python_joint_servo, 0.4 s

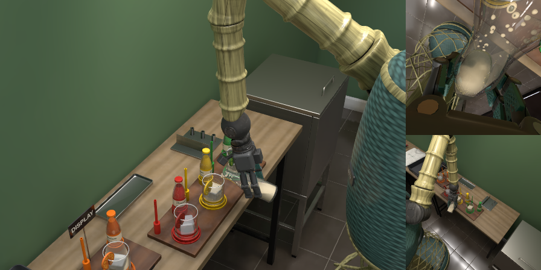R joints 130 4 -6 136 14 -11 -14, 410 -268 941, -29 4 -96, -13 -99 -1, 57. Torso joints 792. Base. Camera 463 911 1946, 8 -82 -57, -100 -9 0
arm.servo_j([2.265, 0.065, -0.109, 2.367, 0.246, -0.201, -0.243])
arm.gripper.move(0.057)
torso.move(0.792)
base.move(0.000, 0.000, 0.000)

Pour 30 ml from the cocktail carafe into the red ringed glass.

arm.servo_j([2.266, -0.009, -0.046, 2.336, 0.269, -0.237, -0.205])
arm.gripper.move(0.047)
